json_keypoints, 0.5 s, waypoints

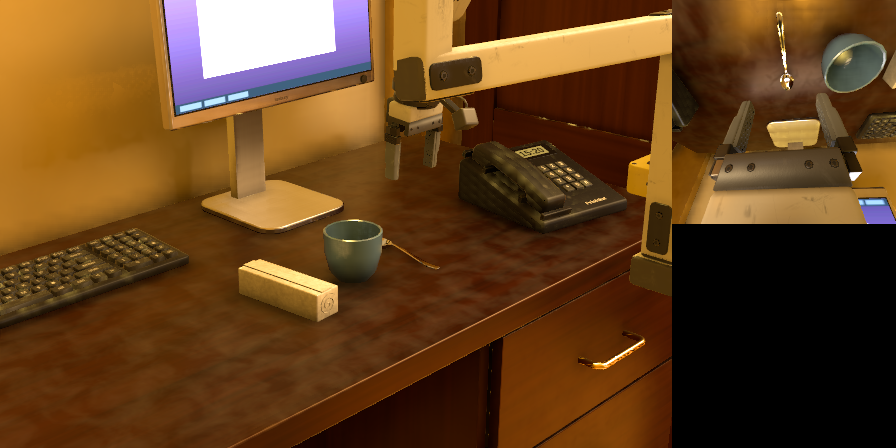R 600 -60 894, 9 0 -100, 0 100 0, 68. Camera -350 1005 1352, 67 -65 -36, -70 -72 -1
{"arm": {"points": [589.2, -59.5, 1013.2, 599.7, -103.8, 893.8, 599.6, -15.8, 893.6]}}

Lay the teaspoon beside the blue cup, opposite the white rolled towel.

{"arm": {"points": [587.4, -59.7, 1017.5, 597.6, -104.0, 898.0, 597.6, -16.0, 897.8]}}
